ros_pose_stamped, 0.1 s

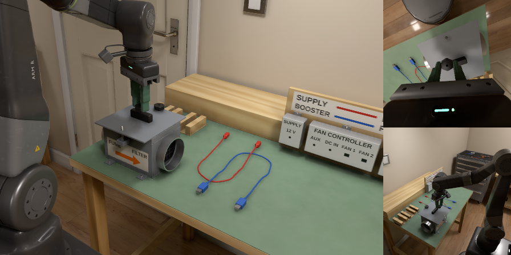R 457 43 188, 1 0 -100, 27 96 0, 30. Base. Camera -202 -552 588, 74 48 -47, 56 -82 4
pose: {position: {x: 0.4572, y: 0.0432, z: 0.1880}, orientation: {x: 0.134, y: 0.991, z: -0.002, w: 0.005}}
gripper: {position: 0.0299}
base: {forward: 0.0000, left: 0.0000, turn_left: 0.000}

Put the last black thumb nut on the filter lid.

pose: {position: {x: 0.4198, y: 0.0548, z: 0.1823}, orientation: {x: -0.003, y: 1.000, z: -0.002, w: 0.001}}
gripper: {position: 0.0000}
base: {forward: 0.0000, left: -0.0001, turn_left: 0.000}
